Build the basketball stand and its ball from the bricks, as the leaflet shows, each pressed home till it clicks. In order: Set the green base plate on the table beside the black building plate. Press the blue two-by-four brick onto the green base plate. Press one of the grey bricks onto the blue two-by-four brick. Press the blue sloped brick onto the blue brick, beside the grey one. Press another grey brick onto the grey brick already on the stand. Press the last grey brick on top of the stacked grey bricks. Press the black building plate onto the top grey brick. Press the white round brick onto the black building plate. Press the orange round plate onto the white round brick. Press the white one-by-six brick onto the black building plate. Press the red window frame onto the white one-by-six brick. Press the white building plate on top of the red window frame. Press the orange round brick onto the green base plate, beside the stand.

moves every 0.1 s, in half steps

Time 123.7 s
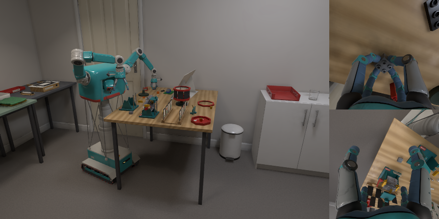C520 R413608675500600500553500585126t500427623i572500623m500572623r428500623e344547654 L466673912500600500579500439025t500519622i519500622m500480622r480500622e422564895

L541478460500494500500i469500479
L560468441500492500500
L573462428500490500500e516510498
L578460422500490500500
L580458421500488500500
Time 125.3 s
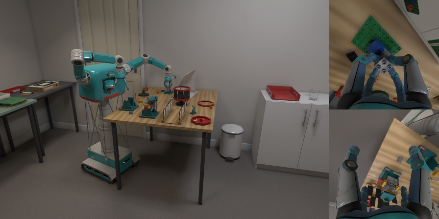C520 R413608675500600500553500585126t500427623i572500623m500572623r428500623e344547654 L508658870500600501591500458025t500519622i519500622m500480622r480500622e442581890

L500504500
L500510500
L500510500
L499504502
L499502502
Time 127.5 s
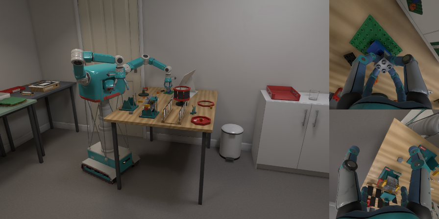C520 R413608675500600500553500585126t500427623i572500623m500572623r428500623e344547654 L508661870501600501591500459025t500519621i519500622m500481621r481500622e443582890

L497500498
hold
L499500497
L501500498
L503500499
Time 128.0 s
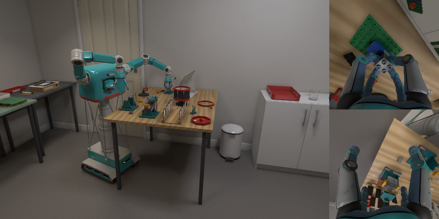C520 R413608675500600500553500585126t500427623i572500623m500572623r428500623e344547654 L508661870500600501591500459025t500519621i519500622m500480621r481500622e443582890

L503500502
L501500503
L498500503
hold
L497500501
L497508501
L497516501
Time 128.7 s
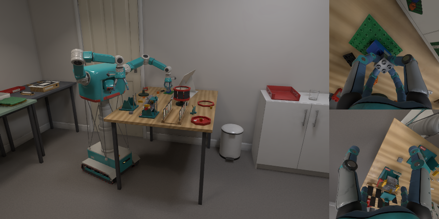C520 R413608675500600500553500585126t500427623i572500623m500572623r428500623e344547654 L508661870501600501591500459025t500519621i519500622m500481621r481500622e443582890

L499524502
L499528502
L497528501
L499524502
L499510502
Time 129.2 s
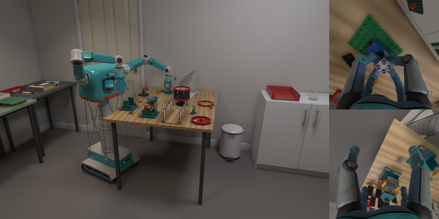C520 R413608675500600500553500585126t500427623i572500623m500572623r428500623e344547654 L508662870501600501591499459025t500519621i519500622m500481621r481500621e443583890

L499498502
L499496502
L497496501
hold
L500496500
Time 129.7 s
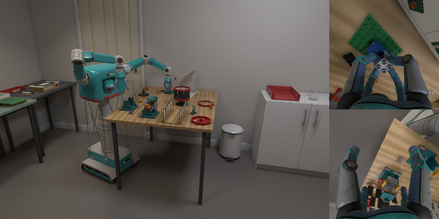C520 R413608675500600500553500585126t500427623i572500623m500572623r428500623e344547654 L508662870500600501591500459025t500519621i519500622m500480622r481500622e443582890

Lt500483491i475500485m500525485r525500485
Lt500494497i491500496m500509496r509500496
Lt500501500i501500500m500499500r499500500
Lt500502500i502500500m500498500r498500500
Lt500503500i503500500m500497500r497500500
Lt500504500i503500500m500497500r497500500
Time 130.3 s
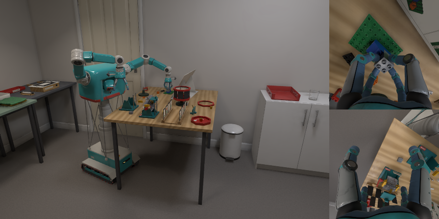C520 R413608675500600500553500585126t500427623i572500623m500572623r428500623e344547654 L508662870500600501591500459032t500522622i522500622m500477622r477500622e443582890

Lt500506500i506500500m500494500r494500500
Lt500505501i506500501m500495501r494500501
Lt500504501m500496501
Lm500497501
L499494502
L499480502i501500500
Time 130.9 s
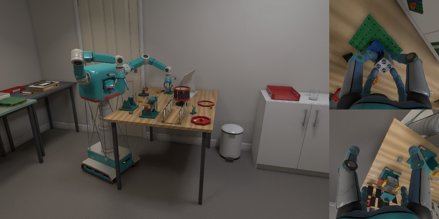C520 R413608675500600500553500585126t500427623i572500623m500572623r428500623e344547654 L508661870500600501591500459043t500528623i528500623m500471623r472500623e443582890

L499464502t500501500
L498458499
L498460499
L499474502
hold
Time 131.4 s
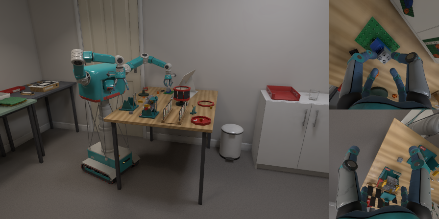C520 R413608675500600500553500585126t500427623i572500623m500572623r428500623e344547654 L508653870501600501591500459045t500529623i529500623m500471623r471500623e441579890

hold
hold
hold
R499510480 L486484474t500503500i503500500m500497500r497500500
R498524456 L471470445500498500500
R495538435 L458458418500496500500
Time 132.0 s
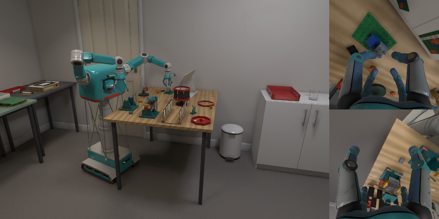C520 R413611671500600500553500585126t500427623i572500623m500572623r428500623e344549652 L505650864500600501591500459048t500531623i531500623m500469623r470500623e440577891

R496544426 L451452403500494500500
R496540433 L449448399500494500500
R496530447 L447448398
R497514472 L448448397499496502500
R498502492 L448448397499494502500e532512480
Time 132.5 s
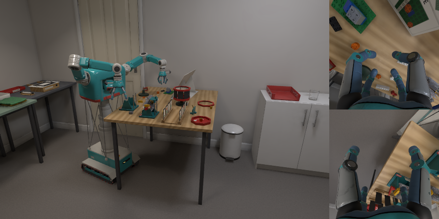C520 R412620655500600500553500585126t500427623i572500623m500572623r428500623e341555647 L491637837500600501593500463051t500532623i532500623m500468623r469500623e442577889

R500498500 L447448398498494499500
R499498502 L447448398498494499500
L448450397499494502500
L448450397499496502500
L446450396499496502500
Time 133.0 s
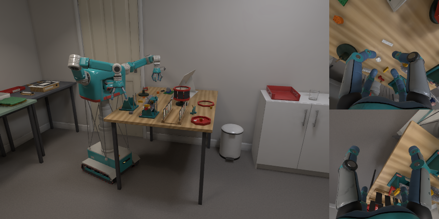C520 R413621655500600500553500585126t500427623i572500623m500572623r428500623e341555647 L477623809501600501595500467051t500532623i532500623m500468623r469500623e456582877

L446454396499494502500
L446464393499494502500e555498397
L444478392500494500500e543482394
L444492389500494500500e535482389
L442502388497494501500e524482387
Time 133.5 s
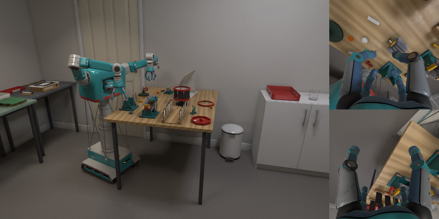C520 R413621655500600500553500585126t500427623i572500623m500572623r428500623e341555647 L462616779500600501596500472051t500532623i532500623m500468623r469500623e470580848

L442512388497496501500e514480387
L443516391500496500500
L444518392500494500500
L444518392
L443518391497496501500
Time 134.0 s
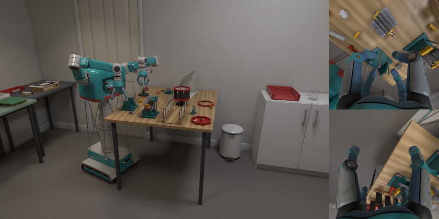C520 R413621655500600500553500585126t500427623i572500623m500572623r428500623e341555647 L447620749500600501597500477051t500532623i532500623m500468623r469500623e471578816

L441518390498494499500
L443518391498494499500
L444520392498496499500
L445532397497496501500
L450550405497494501500
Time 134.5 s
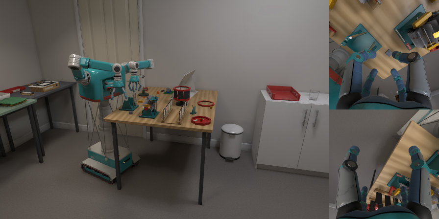C520 R413621655500600500553500585126t500427623i572500623m500572623r428500623e341555647 L432627719500600501598500481051t500532623i532500623m500468623r469500623e459580785

L462576427500494500500
L474600452500494500500
L485616476498494499500
L496618492
L497600501498498499500
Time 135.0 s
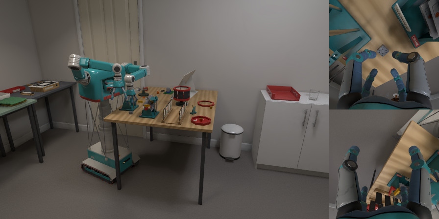C520 R413621655500600500553500585126t500427623i572500623m500572623r428500623e341555647 L426655707500600501599500486051t500532623i532500623m500468623r469500623e452595774

L499576502497496501500
L499540502
L499510502500500500500
L499498502
hold
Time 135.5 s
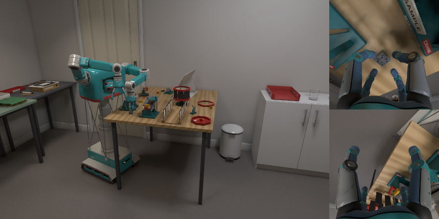C520 R413621655500600500553500585126t500427623i572500623m500572623r428500623e341555647 L426666707500600500599500488051t500532623i532500623m500468623r469500623e451601774

Lt500497500i496500500m500504500r504500500
L496498502i494500499m500506499r506500499
L493498503500502500500t500489496i482500494m500518494r517500494
L492500502t500499500i497500499m500503499r502500499
L492502502500502500500t500491497i487500495m500513495r513500495
L493512503t500503502i507500503m500493503r493500503
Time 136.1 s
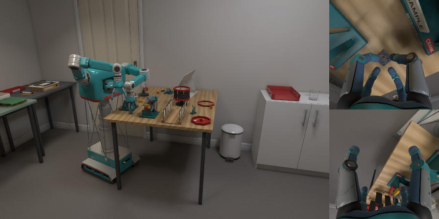C520 R413621655500600500553500585126t500427623i572500623m500572623r428500623e341555647 L424666707500600500599500486034t500526621i521500621m500479621r478500620e451601773

L496522502
L499524502
L499518502t500502501
L497510501
hold
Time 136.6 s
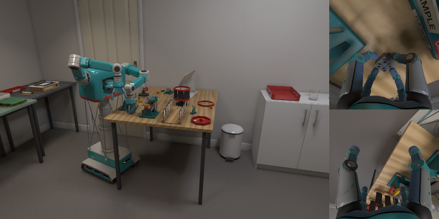C520 R413621655500600500553500585126t500427623i572500623m500572623r428500623e341555647 L424672707500600500599500486041t500528623i527500623m500473623r473500623e451605773

hold
hold
Lt500492500i495500500m500505500r508500500
Lt500490500r510500500
Lt500495500i495500500m500505500r505500500
Lt500496500i495500500m500505500r505500500
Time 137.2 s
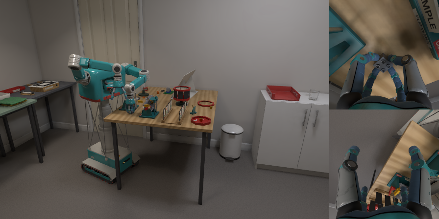C520 R413621655500600500553500585126t500427623i572500623m500572623r428500623e341555647 L424672707500600500599500486030t500521623i523500623m500477623r479500623e451605773

Lt500499500i495500500m500501500r501500500
Lt500495498i493500497m500507497r507500497
Lt500486493i480500490m500520490r520500489
Lt500480488i473500483m500529483r528500482
Lt500482490i474500485m500527485r527500484
Lt500481489i472500483m500528483r528500483
